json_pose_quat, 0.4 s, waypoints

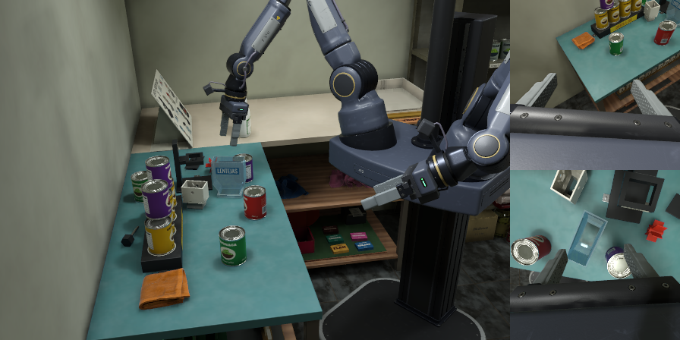R 312 -485 190, 22 -8 -97, -34 -94 0, 83. L 457 151 283, 44 -74 -51, -90 -37 -24, 110. Base. Camera 1189 619 766, -60 -67 -44, -73 68 -4
{"right": {"position": [0.312, -0.485, 0.190], "rotation": [0.019, 0.978, -0.172, 0.115], "gripper": 0.083}, "left": {"position": [0.457, 0.151, 0.283], "rotation": [0.183, 0.686, -0.531, 0.462], "gripper": 0.110}, "base": [0.000, 0.000, 0.000]}

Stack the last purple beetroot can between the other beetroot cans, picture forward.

{"right": {"position": [0.236, -0.511, 0.145], "rotation": [0.014, 0.981, -0.173, 0.085]}}
